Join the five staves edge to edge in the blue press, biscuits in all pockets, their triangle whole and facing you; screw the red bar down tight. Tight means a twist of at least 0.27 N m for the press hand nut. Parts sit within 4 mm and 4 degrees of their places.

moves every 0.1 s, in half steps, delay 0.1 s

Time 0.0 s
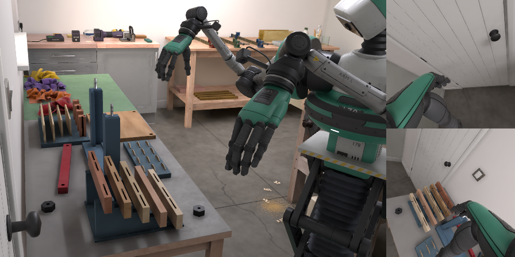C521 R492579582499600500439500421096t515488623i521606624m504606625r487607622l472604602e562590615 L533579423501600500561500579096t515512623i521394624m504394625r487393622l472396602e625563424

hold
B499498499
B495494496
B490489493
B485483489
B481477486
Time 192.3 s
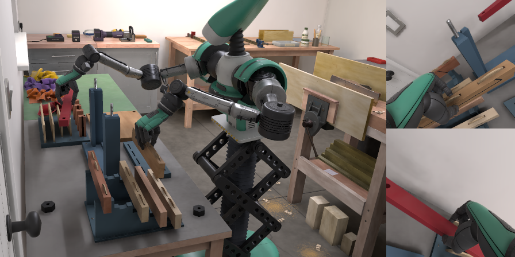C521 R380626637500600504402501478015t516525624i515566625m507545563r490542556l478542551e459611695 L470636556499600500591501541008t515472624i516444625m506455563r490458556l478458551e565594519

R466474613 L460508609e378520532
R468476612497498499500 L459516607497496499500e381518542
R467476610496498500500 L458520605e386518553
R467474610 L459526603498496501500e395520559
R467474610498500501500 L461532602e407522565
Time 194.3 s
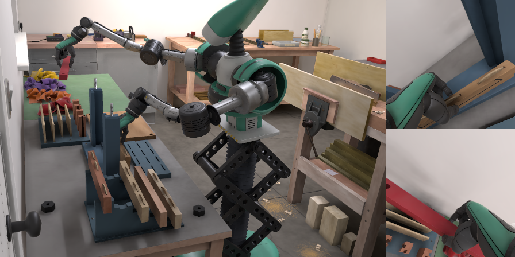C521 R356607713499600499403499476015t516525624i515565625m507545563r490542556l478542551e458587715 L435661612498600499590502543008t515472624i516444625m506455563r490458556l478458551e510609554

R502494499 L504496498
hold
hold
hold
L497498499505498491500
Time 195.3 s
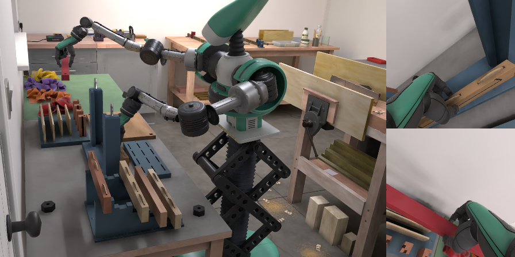C521 R356607713499600499403499476015t514525624i516566625m507545563r490543556l478542551e458587715 L432662611507600503589493544008t515472624i516444625m506455563r490458556l478458551e508609556

L478500495501502502500t506460482r499499500
L476500491501504502500
L474500488501506502500
L476502487500508500500
L480502490
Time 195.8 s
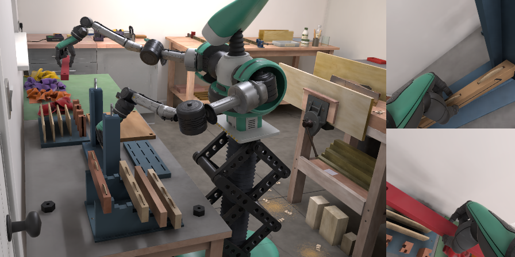C521 R357607713499600499403499476015t515525624i516566625m507545563r490543556l478542551e458587716 L426663609506600503590493542008t515472624i516444625m506455563r490457556l478458551e507609558

L483502492498504501500
L489504496e497496503
L497508497e498498501
L502512499e502502499
L502514499e502506499
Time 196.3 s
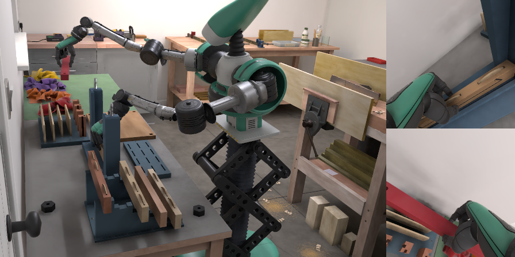C521 R357607713499600499403499476015t515525624i516566625m507545563r490543556l478542551e458587716 L422664607507600502592493539008t515472624i516444625m506455563r489457556l478458551e506609559

L502514499e503506501
L502514499e503506501
hold
hold
hold
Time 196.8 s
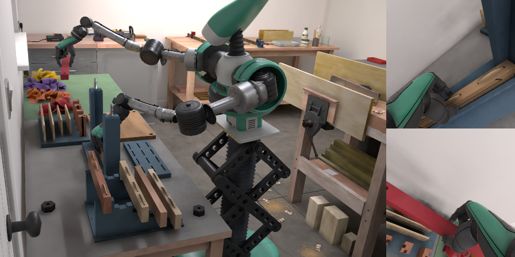C521 R357607713499600499403499476015t515525624i516566625m507545563r490543556l478542551e458587716 L422668607506600502592493539008t515472624i516444625m506455563r489457556l478458551e507610559

hold
Lt503478493i504520491
L503498501t500499500i500501500
L503496501t500501500i500499500
L502492499t500501500i500499500
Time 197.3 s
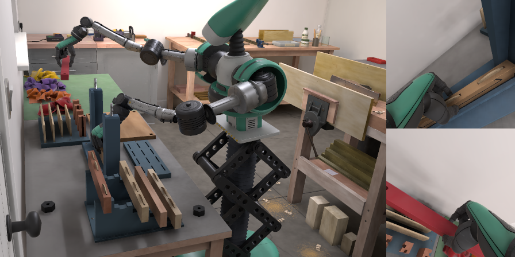C521 R357607713499600499403499476015t515525624i516566625m507545563r490543556l478542551e458587716 L422668607506600502592493539009t515473624i516443625m506455563r489457556l478458551e507610559

L500480500t500502499i500499499
L502464499i500499499
L504448500t500505500i499490500m500502503r500502503l500501503
L514440496t500503501m500501504r501503504
L541446488t500500501m500501507r500502507l501502506
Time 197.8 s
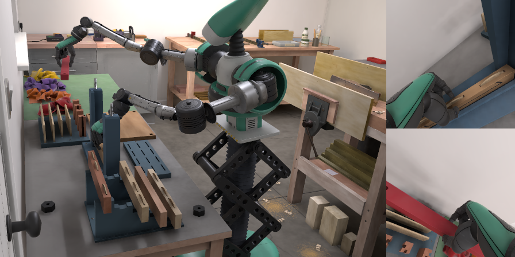C521 R357607713499600499403499476015t515525624i516566625m507545563r490543556l478542551e458587716 L422662607506600502592494539015t515477623i516438625m507455563r490458557l478459551e506608558

L571456476501502502500t500497500l501500504e535484438
R502496499 L593474463502502504500t500497500r500500504l500500503e554492422
L605486456m500500502l500500502e568496418
L608496448501500502500m500500502r500500502e578502420
L606502444499502503500m500500502e586500425
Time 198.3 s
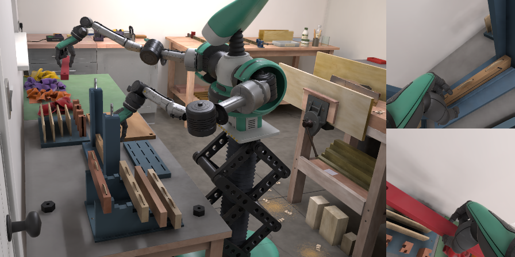C521 R357607713499600499403499476015t515525624i516566625m507545563r490543556l478542551e458587715 L439652601504600503592496539017t515476624i515431625m507457570r490460564l478460557e516605543

L601506438499502503500m500500502l501500501e596496427
L598504430500500504500m500500502
Rt507540482i507462481 L592506422500500504500
L585504417499500503500m500499502l500501501
L577502409497500503500
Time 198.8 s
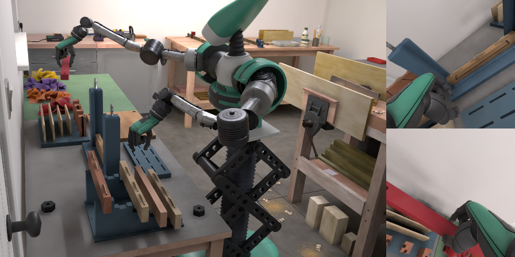C521 R357607713499600499403499476015t515525624i515566625m507545563r490543556l478542551e458587715 L463653585499600502592500538017t515476624i515431625m507457573r490460566l479460559e541604526

L570502404497500503500
L562502401497500503500
L554502398497500503500
L548506394495500504500
L543512392495500504500
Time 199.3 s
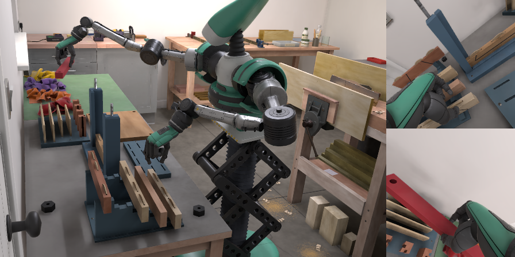C521 R357607713499600499403499476015t518525624i515566625m507545563r490543556l478542551e458587715 L480653561496600500592504538017t515476624i515431625m507456575r490460566l478461560e574597519

Rt502540482 L535524400497500503500
L526536413497500503500
L516546444
L507550472
L504548494
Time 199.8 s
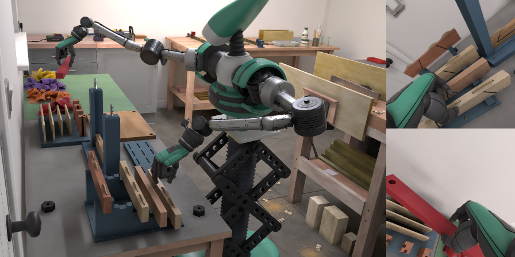C521 R357607713499600499403499476015t518525624i515566625m507545563r490543556l478542551e458587715 L487660538493600498592508537017t515476624i515431625m507456575r490460566l478461560e591590522

L500538500
Rt501540482 L500520500
hold
L502500499
hold
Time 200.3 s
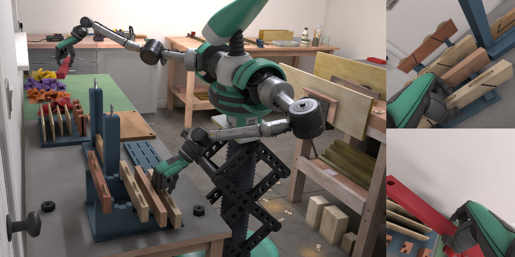C521 R357607713499600499403499476015t516525624i515566625m507545563r490543556l478542551e458587715 L487668537493600498592508538017t515476624i515431625m507456575r490460566l478461560e590592522

hold
hold
L498498501t500498500i500503500
Lt500495500i500505500
Li500505500
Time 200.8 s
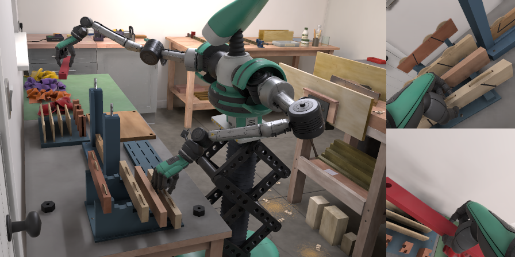C521 R357607713499600499403499476015t515526624i515566625m507545563r490543556l478542551e458587715 L487668537493600497592508538017t515475624i515431625m507456575r490460566l478461560e589592522

L502500499t500496500i500506500
Lt500496500i501505500
Lt500501500i501506500
Lt500493498i501508497m499500499
L500500500500498500500t502478492i504522491m500500497r500500498l501499498
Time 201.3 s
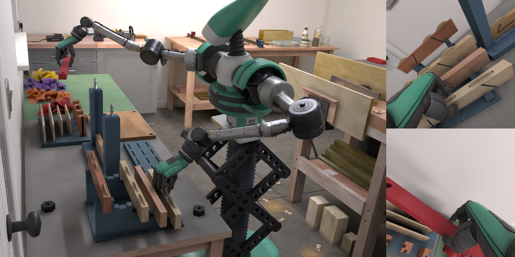C521 R357607713499600499403499476015t515526624i515566625m507545563r490543556l478542551e458587715 L487668537493600497592508538009t515471625i516438626m507456575r490460566l478461560e589592522

Lt505463483i507533482r500500497
Lt505460480i507536479m500500497r500500497l501500497
Li507537479m500500497r500500497l501500497
L500496500m500500497r500500497
L502492499m500500497r500500497l500500498
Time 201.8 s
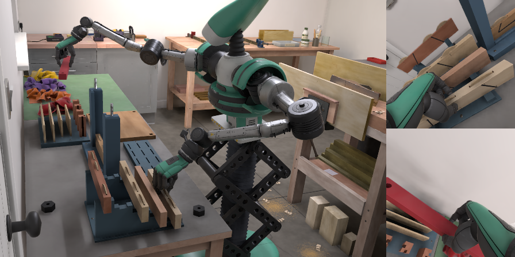C521 R357607713499600499403499476015t515526624i515566625m507545563r490543556l478542551e458587715 L487668537493600497592508538005t515468624i516440625m506456570r490460562l479461556e589592522

L502478499i508537478m500500497r500500497l500500498
L501464502
L500454509m500500497r500499497l500499498
L495450518
L483454545498498501500t506462481m500500497l500499498
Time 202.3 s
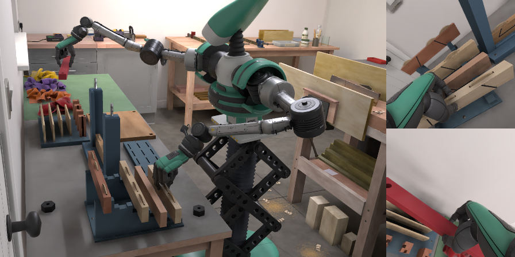C521 R357607713499600499403499476015t515526624i515566625m507545563r490543556l478542551e458587715 L487661538493600497592508539005t515468624i516440625m507456566r490459558l479460553e591590522

L472460573
L463466596500496500500m500499498r500499499l500499499e424530482
L458468603500496500500e398530485
L455474607500496500500
L455478607r499498499
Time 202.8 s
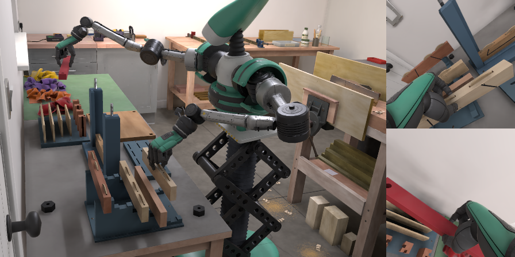C521 R357607713499600499403499476015t515526624i515566625m507545563r490543556l478542551e458587715 L480653556492600497591508541006t515468624i516440625m507455563r490458556l478459551e577595519

L453480608500498500500
L450482607e362528531
L446484607500498500500e362524544
L443486606e369520556
L442490604e378518565
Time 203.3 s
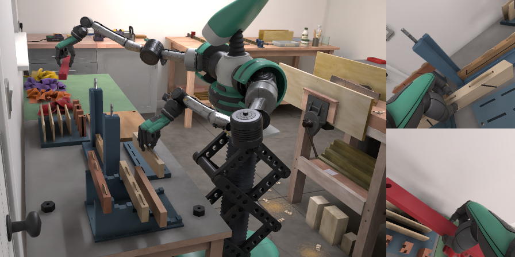C521 R357607713499600499403499476015t515526624i515566625m507545563r490543556l478542551e458587715 L466649585493600496590508543006t515468624i516440625m507455563r489457556l478458551e537604528

L439492601e389514574
L432496595e400510579
L425496590e413504582
L418498571e430500577
L419498549e448498564
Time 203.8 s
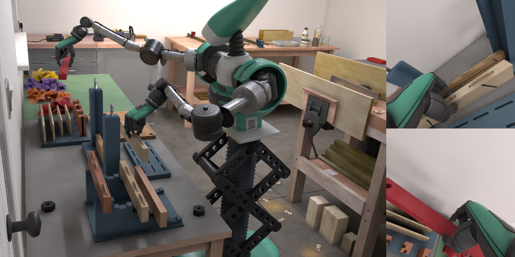C521 R356607713499600499403499476015t515526624i515566625m507545563r490543556l478542551e458587715 L451648607493600496590508543006t515468624i516440625m507455563r489457556l478458551e517606543

L431496519e469496538
L453496499e486496517
L476498491e497498503
hold
hold
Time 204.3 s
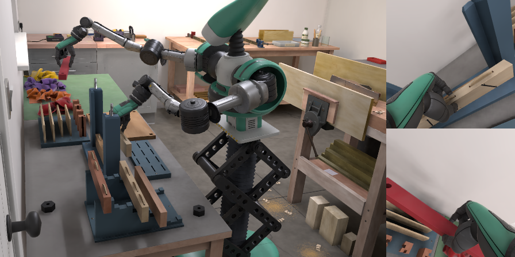C521 R356607713499600499403499476015t515526624i515566625m507545563r490543556l478542551e458587715 L436648612493600496590508543006t515468624i516440625m507455563r489457556l478458551e509606553

Rt502540482i507461480
hold
hold
L497498499502500499500
Rt508539483 L491500495
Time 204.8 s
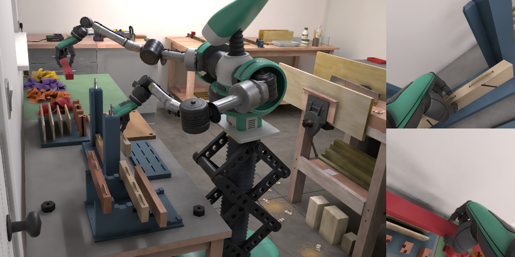C521 R356607713499600499403499476014t510526623i517566625m507545563r490543556l478542551e458587715 L436648612493600496590508543006t515468624i516440625m507455563r489457556l478458551e509606553

Rt512538483i505461480 L481500491503500501500
L475500489
L475498494
Rt513539483 L478500495
L477500493500502500500
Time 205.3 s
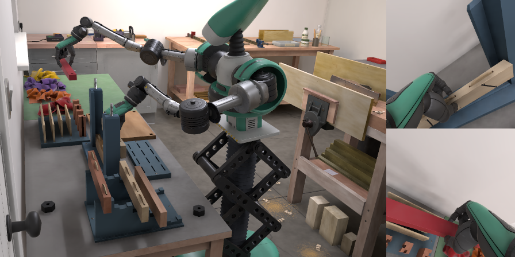C521 R357607713499600499403499476015t510526624i517566625m507545563r490543556l478542551e458587715 L431649611493600498590508543006t515468624i516440625m507455563r489457556l478458551e509606553

L475500489500506500500
L474500488500508500500
L477502489
Rt504540482i507462481 L482502491501504502500
L489504494
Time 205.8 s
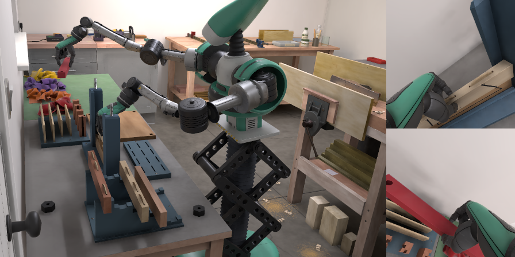C521 R357607713499600499403499476015t517525624i516566625m507545563r490543556l478542551e458587715 L425649608493600498592507539006t515468624i516440625m507455563r489457556l478458551e508606554

L493506494
L499510498
L502514499e500500500
L502516499
L502516499
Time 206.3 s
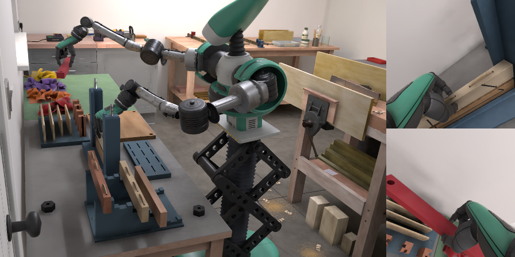C521 R357607713499600499403499476015t517525624i515566625m507545563r490543556l478542551e458587715 L423652608492600498592508538006t515468624i516440625m507455563r489457556l478458551e508607555

L504520498
L503520497
L503518497
Rt502540482
L502512499499500498500
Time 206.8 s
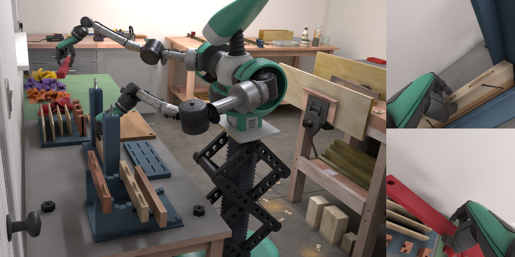C521 R357607713499600499403499476015t517525624i515566625m507545563r490543556l478542551e458587715 L423654607492600498592508538006t515468624i516440625m507455563r489457556l478458551e509607554

hold
hold
L502506499t503479493i503520492
L502500499500500500500t500499500i500501500
L502498499t500501500i500499500
